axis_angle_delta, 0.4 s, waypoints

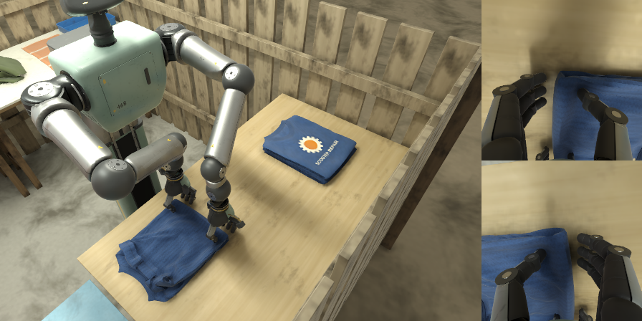R 315 -47 29, -1 -4 -100, 0 100 -4, 50, tips 0 -35 145, 23 33 146, 0 33 147, -23 33 147. L 522 -41 30, 1 -4 -100, -1 -100 4, 50, tips 0 34 145, 23 -33 147, 0 -33 147, -23 -33 147. Base. Camera 996 -472 1056, -45 52 -72, 77 64 -2

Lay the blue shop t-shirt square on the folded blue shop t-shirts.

right position: 0.0 0.0 -0.2; rotation: -1.00 0.10 0.00 0.5; gripper: 5.0; thumb: 0.0 0.0 0.0; index: 0.0 0.0 0.0; middle: 0.0 0.1 0.0; ring: 0.0 0.0 0.0
left position: 0.0 0.0 -0.4; rotation: -0.99 -0.01 0.15 0.1; gripper: 5.0; thumb: 0.0 0.0 0.0; index: 0.0 0.0 0.0; middle: 0.0 0.0 0.0; ring: 0.0 0.0 0.0
base: 0.0 -0.1 0.0
